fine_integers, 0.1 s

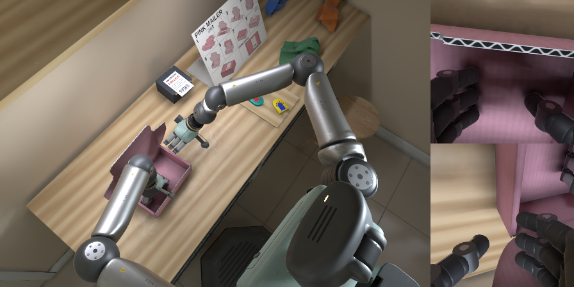R 601 -105 939, 32 36 -88, -21 93 30, 25, tips 0 -22 145, 23 23 146, 0 21 146, -23 20 147. L 543 76 840, 0 -2 -100, -17 99 -2, 45, tips 0 31 144, 23 -31 146, 0 -31 146, -23 -30 146. Base. Camera 214 185 1999, 23 -33 -91, -75 -66 5
60075,-10505,93890,-2160,27313,4804,2529,0,-2236,14478,2303,2256,14646,0,2063,14638,-2303,1955,14657,54321,7559,83982,-2644,31302,-261,4464,0,3148,14368,2303,-3115,14626,0,-3086,14621,-2303,-3032,14616,0,0,0

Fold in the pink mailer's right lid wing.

60490,-12536,94351,-2311,28225,6693,2407,0,-2209,14483,2303,2023,14646,0,2059,14738,-2303,2060,14644,54168,7643,83131,-2652,31345,-250,4880,0,3336,14465,2303,-3251,14607,0,-3263,14602,-2303,-3218,14636,-3,9,-2
